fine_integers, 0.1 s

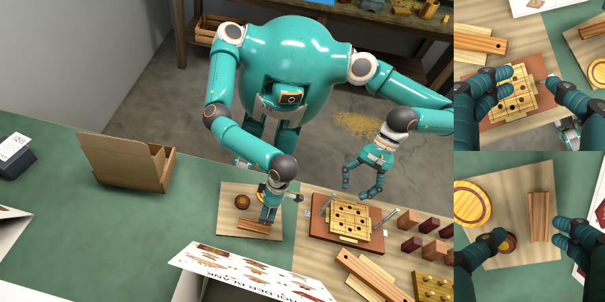R 561 23 122, 0 -1 -100, 100 3 0, 51, tips 0 -35 145, 12 34 146, -12 34 147. L 479 259 225, 48 -18 -86, -35 -94 0, 36, tips 0 27 145, 12 -26 146, -12 -26 146. Base. Camera 1001 -60 962, -60 -9 -80, -24 97 7
56073,2284,12246,21890,22454,-63,5141,0,-3475,14512,1151,3377,14627,-1151,3374,14654,47864,25853,22458,28988,-5176,7924,3589,0,2731,14546,1152,-2581,14642,-1151,-2555,14646,0,0,0

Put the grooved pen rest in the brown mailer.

56973,1067,8646,21791,22549,-63,5015,0,-3380,14512,1152,3403,14628,-1152,3278,14654,47938,25865,22369,28991,-5176,7904,3586,0,2709,14540,1152,-2577,14614,-1151,-2523,14646,20,23,0
